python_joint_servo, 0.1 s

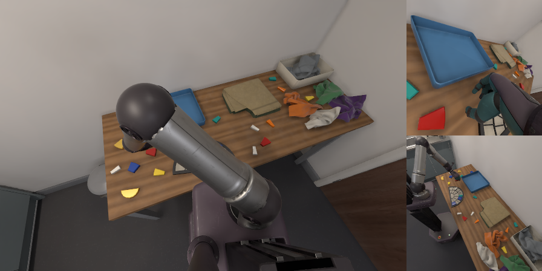R joints -61 50 -3 99 132 -49 -44, 394 323 73, 0 -1 -100, 77 -64 1, 21, tips 15 22 124, 16 72 126, 6 43 74, -10 40 66, -22 39 59. Torso joints 755. Base. Camera 7 151 803, 49 -4 -87, -7 -100 0
arm.servo_j([-1.066, 0.864, -0.059, 1.727, 2.303, -0.860, -0.764])
arm.gripper.move(0.021)
arm.move_thumb(0.015, 0.022, 0.124)
arm.move_index(0.016, 0.072, 0.126)
arm.move_middle(0.006, 0.043, 0.074)
arm.move_ring(-0.010, 0.040, 0.066)
arm.move_little(-0.022, 0.039, 0.059)
torso.move(0.755)
base.move(0.000, 0.000, 0.000)

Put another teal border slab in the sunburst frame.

arm.servo_j([-1.041, 1.006, -0.001, 1.390, 2.384, -1.035, -0.877])
arm.move_index(0.015, 0.072, 0.126)
arm.move_middle(0.007, 0.043, 0.074)
arm.move_little(-0.021, 0.039, 0.059)
